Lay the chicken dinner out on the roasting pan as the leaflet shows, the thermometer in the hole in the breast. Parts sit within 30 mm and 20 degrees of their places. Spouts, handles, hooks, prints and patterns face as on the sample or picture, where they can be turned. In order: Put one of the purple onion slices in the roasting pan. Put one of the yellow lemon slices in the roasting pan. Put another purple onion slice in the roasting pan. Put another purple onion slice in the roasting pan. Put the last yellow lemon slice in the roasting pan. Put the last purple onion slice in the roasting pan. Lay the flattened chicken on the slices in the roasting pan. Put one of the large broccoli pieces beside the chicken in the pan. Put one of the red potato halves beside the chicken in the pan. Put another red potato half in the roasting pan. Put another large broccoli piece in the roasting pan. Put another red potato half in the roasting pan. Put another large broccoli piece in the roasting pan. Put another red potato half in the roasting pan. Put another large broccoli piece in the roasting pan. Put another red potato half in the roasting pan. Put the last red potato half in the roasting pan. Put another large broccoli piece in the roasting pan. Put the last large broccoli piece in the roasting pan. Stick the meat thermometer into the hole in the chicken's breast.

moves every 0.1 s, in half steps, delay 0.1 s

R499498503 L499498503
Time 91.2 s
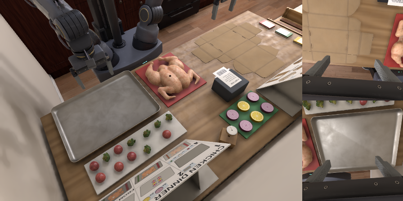C555 R436628363500600500417500444110e385559421 L578628465500600500417500444110e515560510

R497500499
R495506487
R488514466
R479524446
R469534430e522508460
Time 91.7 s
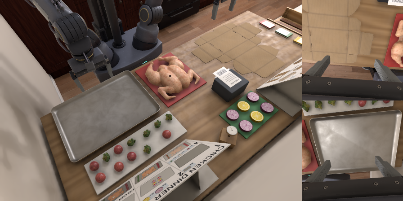C555 R435629360500600500417500444110e386559420 L578628465500600500417500444110e515560510

R458544417e520514448
R449552414e516518443
R441556417e511522445
R439552428e504522450
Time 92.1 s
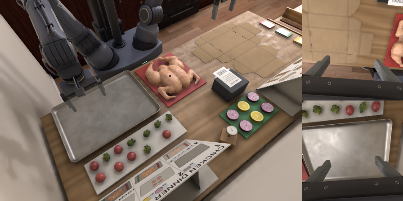C555 R427639342500600501417500444110e391562409 L578628465500600500417500444110e515560510

R444546441e500522458
R460532463e498516471
R476518481
R490504495
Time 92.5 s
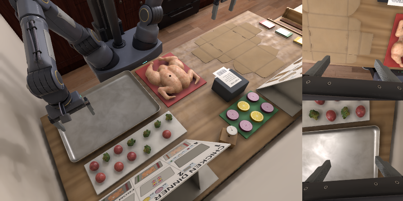C555 R416649329500600501417501444110e391567400 L578628465500600500417500444110e515560510

hold
hold
L498500501
hold
hold
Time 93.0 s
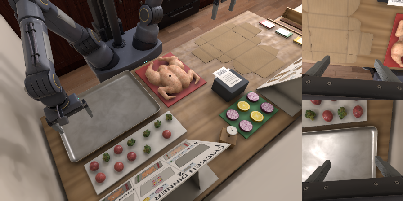C555 R415650329500600500417500444110e391567399 L578628465500600500417500444110e515560510

R499498503
hold
R499498503
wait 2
B500498500
B502488500
B503473501
B505461501
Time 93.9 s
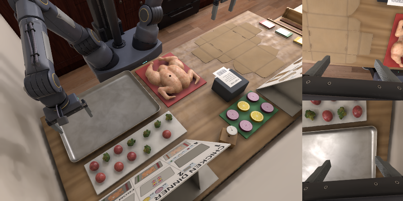C555 R414649328500600500417500444110e390567398 L577629464500600500417500444110e514560509

B505459501
B504468500
B502484500
hold
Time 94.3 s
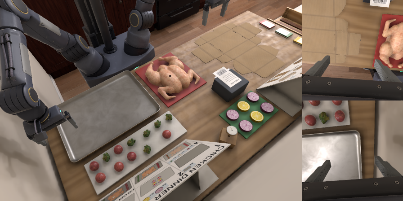C555 R401650316500600501417501444110e378567388 L564628453500600500417500444110e501560499

R507494508
hold
hold
hold
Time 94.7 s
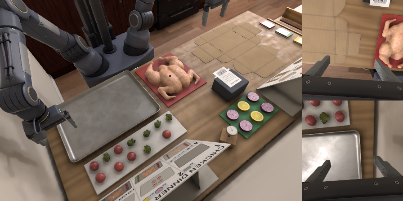C555 R402649317500600500417500444110e377567387 L565628453500600500417500444110e501560498

hold
hold
L505506490500500500497
L514512472
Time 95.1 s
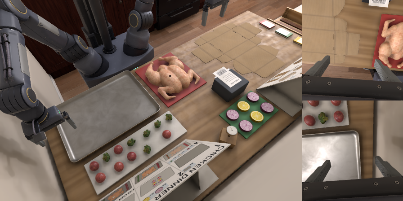C555 R401649316500600500417500444110e377567387 L564628453500600500417500444110e501560498

L528524448497500499500
L538534427494500496500
L544538415492500494500
L546540412489500493497
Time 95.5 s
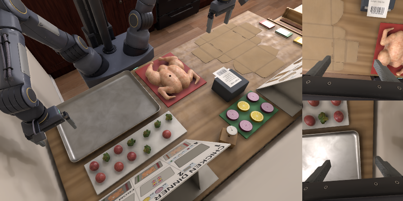C555 R401649316500600500417500444110e377567387 L570633442501600498417500444107e508562490

L549542409488500491500
L547540411488500491497
L547540410488500491500
L549540409487500492497
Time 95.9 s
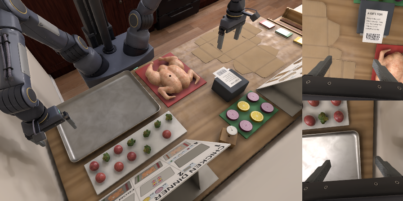C555 R401649316500600500417500444110e377567387 L580642422506599491417500444101e518568478

L549540409487500492500
L549540409488500491497
L549540409488500491500
L547540411488500491497
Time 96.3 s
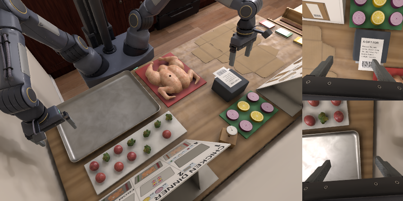C555 R401649316500600500417500444110e377567387 L591652402511598483417500444095e528578464

L547546411488500491500
L548550413488500491497
L541554424489500493500
L535558437492500494497
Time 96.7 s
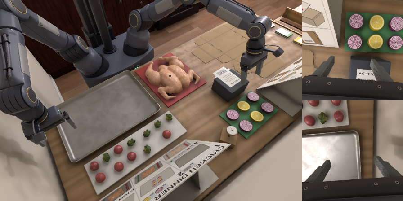C555 R401649316500600500417500444110e377567387 L602662382516596475417500444089e535594450

L522550460
L510536482497500497497
L502516495
L501504502499500498497
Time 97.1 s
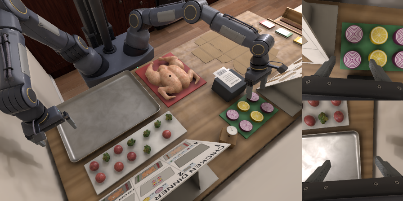C555 R401649316500600500417500444110e377567387 L607673372519594472417500444083e538608442

L499498503500500500500
L499498503500500500497
hold
L499498503500500500497
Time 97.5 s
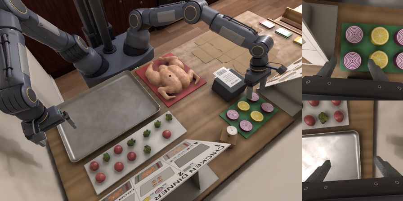C555 R401649316500600500417500444110e377567387 L607674372519594472417500444077e539608442

hold
L498498501500500500497
hold
L499502503500500500496
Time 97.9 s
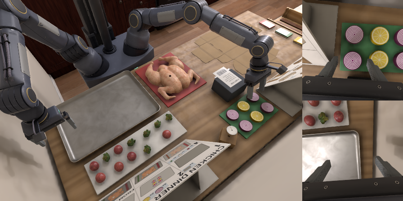C555 R401649316500600500417500444110e377567387 L607674372519594472417500444071e539608442

L499514503
L499526503
L499528503
L499524503
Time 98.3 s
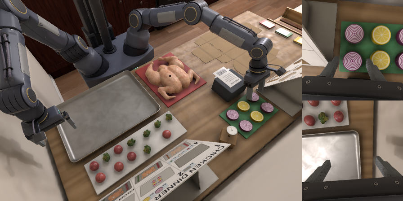C555 R401649316500600500417500444110e377567387 L607677372519594472417500444067e539609441

L499516503
L499508503
hold
hold
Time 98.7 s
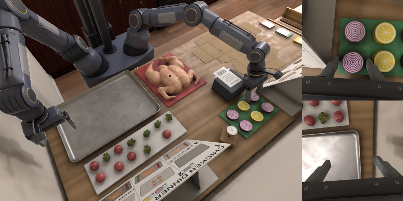C555 R401649316500600500417500444110e377567387 L607681372519594472417500444067e539611441

L499498503500498500494
hold
hold
L498498501500500500494
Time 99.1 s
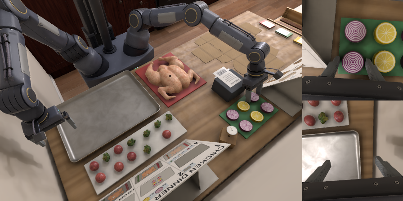C555 R401649316500600500417500444110e377567387 L607681372519594472417500444061e539610441

L498498501500500500494
L498498501500500500494
L499500503498500501493
hold
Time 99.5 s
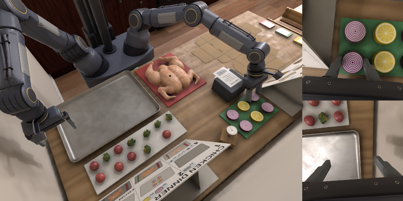C555 R401649316500600500417500444110e377567387 L607681372519594472417500444052e539611441

L499500503500500500500
hold
hold
L497484503
